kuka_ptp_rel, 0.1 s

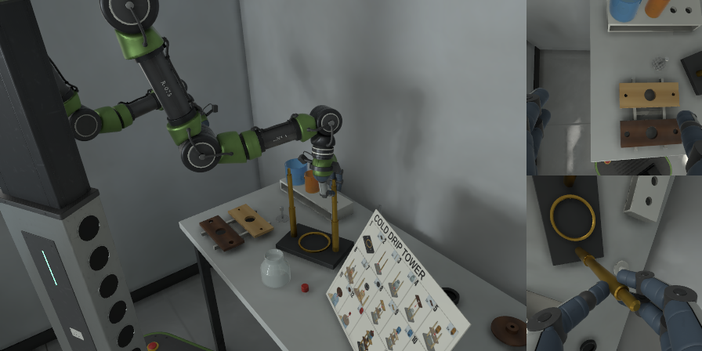R joints 47 8 89 -10 -108 -42, 411 -544 974, 42 -6 -90, 90 -10 43, 6, tips 0 -13 145, 12 11 146, -12 9 146. L joints -20 10 85 49 -88 67, 523 -57 998, 28 -29 -91, -59 -80 7, 126, tips 0 75 145, 12 -74 147, -12 -74 147. Torso joints 825. Base. Camera -689 -975 1690, 75 45 -48, 47 -88 -10

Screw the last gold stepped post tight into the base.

R: PTP_REL {A1 -0.98, A2 -0.09, A3 0.08, A4 3.51, A5 -0.52, A6 13.94}
R: GRIP(0.0)
